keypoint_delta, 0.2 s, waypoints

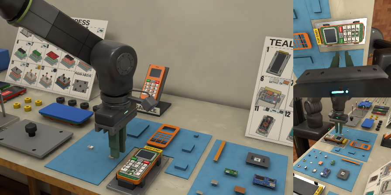R -64 411 624, 0 100 0, -44 0 -90, 17. Camera 454, 0 40 92, 100 -1 0

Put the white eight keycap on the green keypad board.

R485512521500499502500499502
